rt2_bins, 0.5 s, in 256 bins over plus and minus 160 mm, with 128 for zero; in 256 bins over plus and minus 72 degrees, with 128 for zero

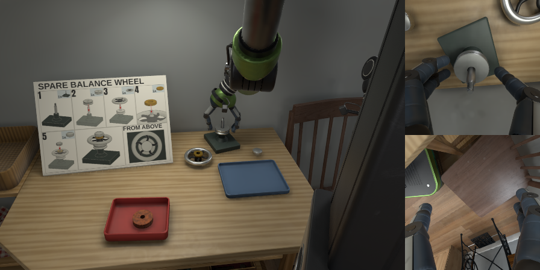R 566 -21 119, 0 0 -100, 100 0 0, 126, tips 0 -75 146, 12 74 147, -12 74 147. L 594 433 75, 2 -1 -100, -30 95 -2, 69, tips 0 44 145, 12 -43 146, -12 -42 146. Base. Camera -331 151 640, 79 31 -53, 37 -93 2

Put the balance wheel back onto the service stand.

0 128 128 128 128 128 128 0 128 128 128 128 128 128 128 128 128 128 128 160 128 128 128 114 128 128 128 128 128 128 128 128 128 128 128 128
